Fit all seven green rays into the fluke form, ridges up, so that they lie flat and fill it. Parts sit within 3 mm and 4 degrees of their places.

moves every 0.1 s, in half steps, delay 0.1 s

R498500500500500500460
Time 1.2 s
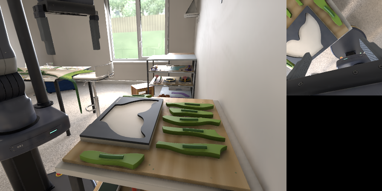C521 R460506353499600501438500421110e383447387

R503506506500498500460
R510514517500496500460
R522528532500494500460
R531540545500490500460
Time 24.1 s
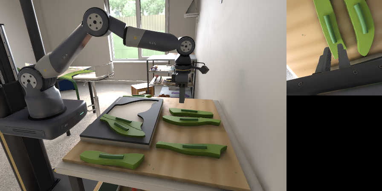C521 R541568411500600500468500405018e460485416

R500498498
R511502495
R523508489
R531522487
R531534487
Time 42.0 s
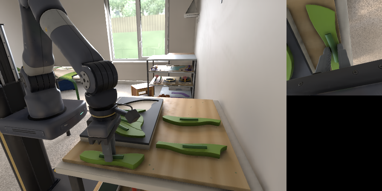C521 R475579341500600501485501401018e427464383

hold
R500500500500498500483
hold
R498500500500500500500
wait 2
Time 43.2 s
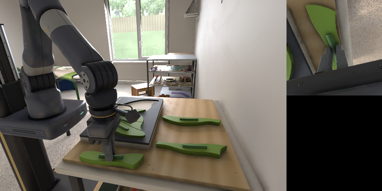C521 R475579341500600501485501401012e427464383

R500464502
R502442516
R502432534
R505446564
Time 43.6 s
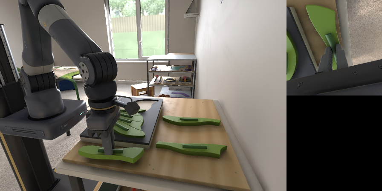C521 R475572343500600501485501401012e424461386

R510468589500498500500
R513488601500494498500
R512496603502494498500
R512500605502494498500
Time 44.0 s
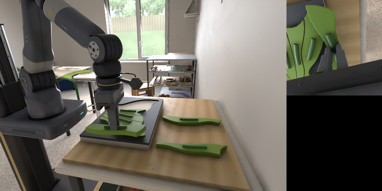C521 R477564360500600500487500401012e420455397

R512502605502494496500
R512502605502494496500
R512502603502494498500
R514502603502494498500
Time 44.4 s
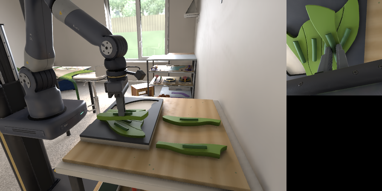C521 R480565382502600500491500400012e418452407

R514500603502494498500
R511500597502494498500
R509500583502494498500
R507500564502496498500
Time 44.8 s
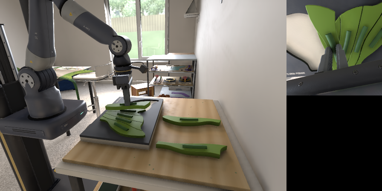C521 R483565404503600500496500400012e417451415

R505500544
R502500522
hold
hold
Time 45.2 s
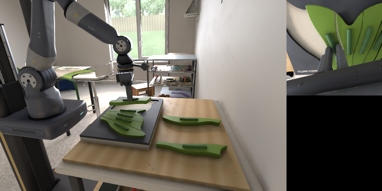C521 R484565415504600501498501400012e418451418

hold
hold
R498512498
R498526498
R500528498
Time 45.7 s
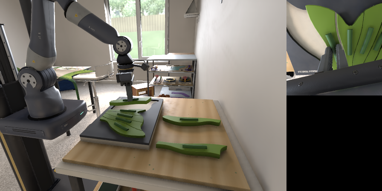C521 R484566415504600501498501400012e418451418

R500522498
R498516500
R498510500
R496504498
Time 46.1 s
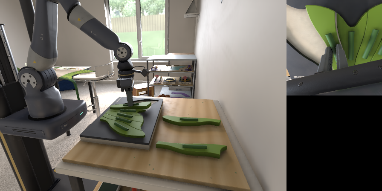C521 R484572414504600501498501400012e422453418

R494502497
R496504496500500502500
R498506498499500506500
R500506498499500506500
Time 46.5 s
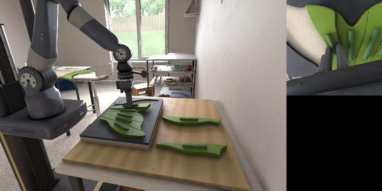C521 R483573414504600501498501400012e423453418

R502504498500500504500
R502504498
R500504498
hold
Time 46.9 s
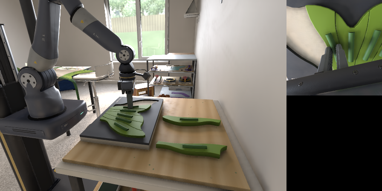C521 R484574414500600501498501400012e425454417

R498502498500500500510
R498502498500500500506
hold
R500500500
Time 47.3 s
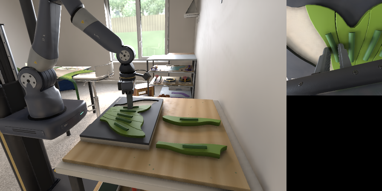C521 R484574414499600501498501400021e426454417

hold
hold
hold
R500484498
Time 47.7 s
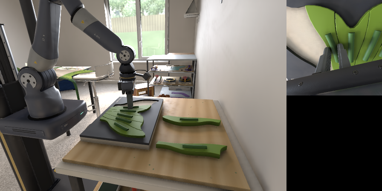C521 R484574414499600501498501400018e426454417

R503468492
R519462470500502500500
R536466446
R548480428500502500500
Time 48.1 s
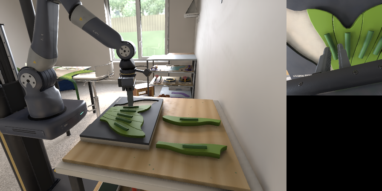C521 R486569411500600501497501400018e423453417

R555492417500504500500
R557500413
R557502413498504500500
R557502413
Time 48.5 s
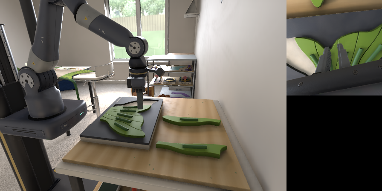C521 R497567394499600501495501400018e431458409

R557502415500504498500
R559502413500504498500
R557502415
R557502415498504500500
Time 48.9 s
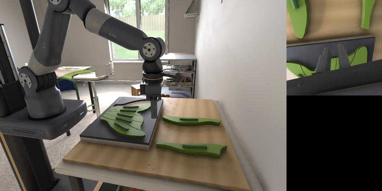C521 R510567376499600501492501400018e441467400

R555502415
R551502420500504498500
R545502433500504498500
R535502450
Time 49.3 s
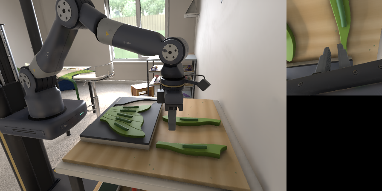C521 R522568358499600501490501401018e450480390

R524500465
R510498481
R501498494
hold
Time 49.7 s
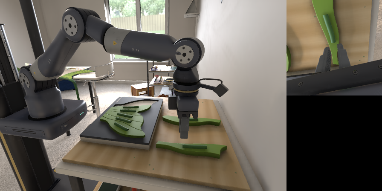C521 R528568349499600501489501401018e454489385

hold
hold
hold
R498498502
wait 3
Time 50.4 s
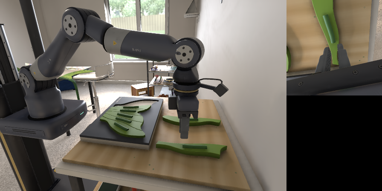C521 R528568349500600501489501401018e454489385

R512502499
R528508497
R536522498
R534534496
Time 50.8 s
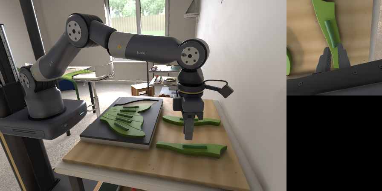C521 R532570349500600501489501401018e457493385

R520538498
R508534499
R500522500
R498516500
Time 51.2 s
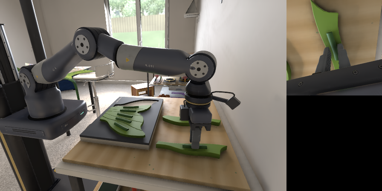C521 R536577349500600501489501401018e461502384

R498508500
hold
R498500500500500500482
hold
hold
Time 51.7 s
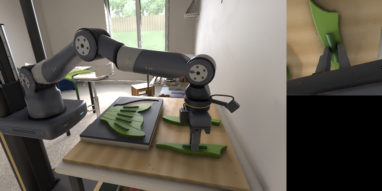C521 R536579349500600501489501401016e461503384

hold
hold
hold
R498482500
R496462502
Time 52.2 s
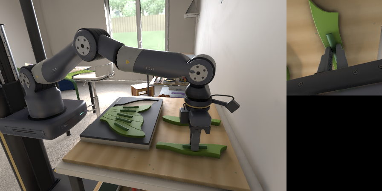C521 R536579349499600501489501401012e461503384

R489438513
R479428530
R464442556500498500500
R451468580500494500500
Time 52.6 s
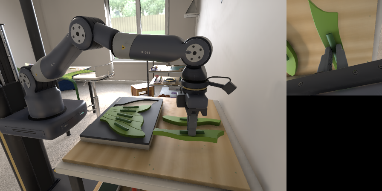C521 R533566353500600501489500401012e458495386

R444488591500492500500
R442494593502488498500
R440500591502488498500
R440500591502488500500
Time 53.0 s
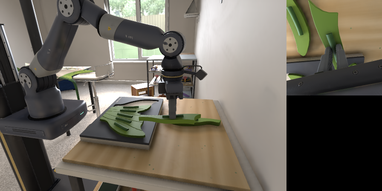C521 R522564373501600501496501400012e448475397

R442500593500488500500
R442500591500488498500
R442500591502488498500
R442500591502488500500
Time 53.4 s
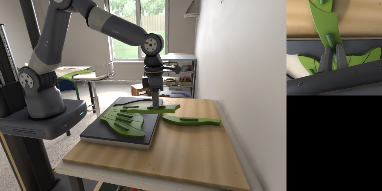C521 R509565392502600500505500400012e438463407

R442500591500486500500
R442500591500486498500
R445500585502488498500
R452500574502490500500
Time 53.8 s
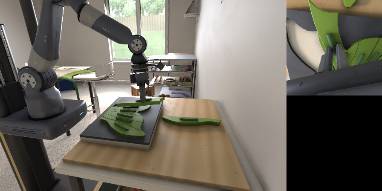C521 R497565412504600500515500401012e428456416

R464500556502494500500
R476500539500496500500
R486498520
hold
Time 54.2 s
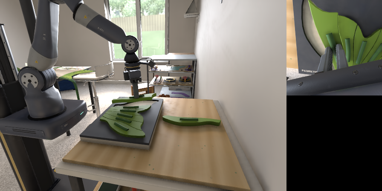C521 R490565423504600501519500402012e423453421

R498498498502500500500
R500500498
hold
hold
hold
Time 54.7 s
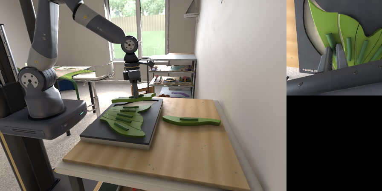C521 R490565424504600501519501402012e422453421

hold
R498498496
hold
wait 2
R500512500
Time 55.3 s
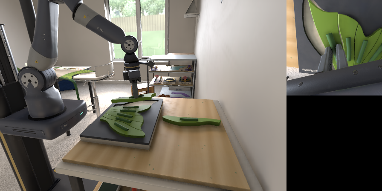C521 R490565423504600501519501402012e422453421

R500524500
R498528498
R498524498
R498516498
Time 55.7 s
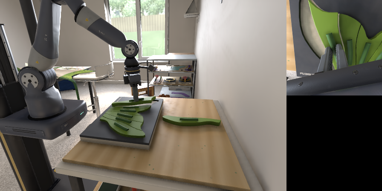C521 R490570423504600501519501402012e425454421

R498510498
R496506498
R494502497
R494504497498500502500
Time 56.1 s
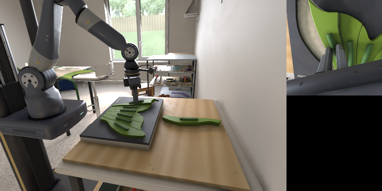C521 R489572423504600501519501402012e426455421

R498506498499500506500
R502506500499500506500
R502504498500502504500
R500504498
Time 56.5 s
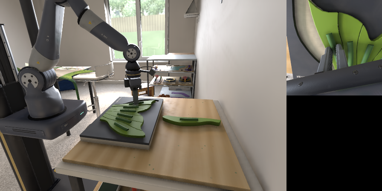C521 R489574423500600500519500402012e428456421

R500504498500500500500
hold
R498500500500500500510
R498500500500500500506
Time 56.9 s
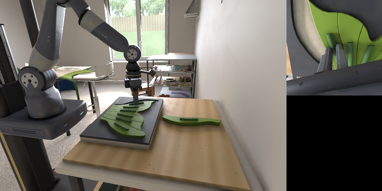C521 R489574423499600500519501402012e429456421

hold
R500500498
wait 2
R502484498
R507468493
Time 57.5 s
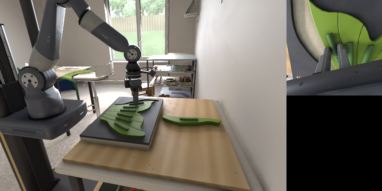C521 R489574423499600500519501402017e429456421

R528462477500504500500
R550468460500508500500
R569480448500512500500
R580492443500514500500
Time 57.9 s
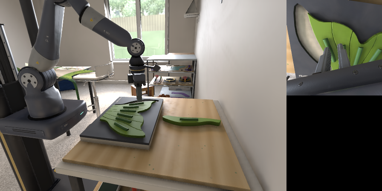C521 R496567418499600500516501401018e429456419

R584502438500516500500
R584504438500518498500
R584504438500520498500
R580504441500518500500
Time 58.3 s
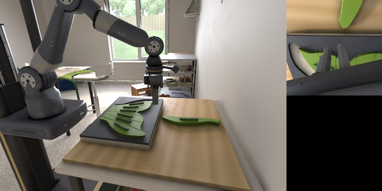C521 R514567405499600501504501400018e442465413

R574504443500516500500
R567502450500516498500
R550500462498512498500
R534500476498506498500
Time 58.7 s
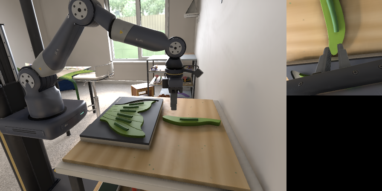C521 R530568393499600501491501400018e454478407

R515500488500502498500
hold
R498498498
hold
